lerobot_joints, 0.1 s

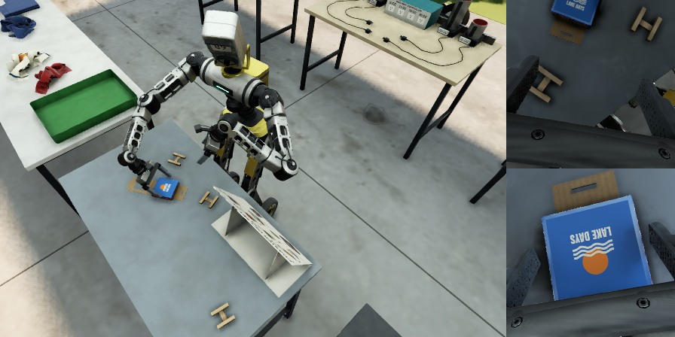R joints 71 15 -84 46 -64 77 -94, 519 -35 44, -28 55 -79, 89 45 0, 110. L joints 57 48 -37 134 -99 92 18, 370 113 256, 31 -46 -83, -83 -56 0, 98. Torso joints 413. Base. Camera 902 823 1256, -47 -39 -79, -63 78 0
{"right_j1.pos": 71.1, "right_j2.pos": 14.9, "right_j3.pos": -84.5, "right_j4.pos": 45.8, "right_j5.pos": -64.5, "right_j6.pos": 77.5, "right_j7.pos": -93.7, "right_grip.pos": 100, "left_j1.pos": 57.1, "left_j2.pos": 48.0, "left_j3.pos": -36.8, "left_j4.pos": 134.4, "left_j5.pos": -98.7, "left_j6.pos": 92.2, "left_j7.pos": 17.6, "left_grip.pos": 89, "t1.pos": 413.0, "forward.pos": 0.0, "left.pos": 0.0, "turn_left.pos": 0.0}

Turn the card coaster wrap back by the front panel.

{"right_j1.pos": 72.7, "right_j2.pos": 19.7, "right_j3.pos": -83.1, "right_j4.pos": 51.5, "right_j5.pos": -63.5, "right_j6.pos": 77.1, "right_j7.pos": -89.1, "right_grip.pos": 100, "left_j1.pos": 56.1, "left_j2.pos": 43.8, "left_j3.pos": -43.4, "left_j4.pos": 128.4, "left_j5.pos": -104.1, "left_j6.pos": 92.4, "left_j7.pos": 13.6, "left_grip.pos": 85, "t1.pos": 413.0, "forward.pos": 0.0, "left.pos": 0.0, "turn_left.pos": 0.0}
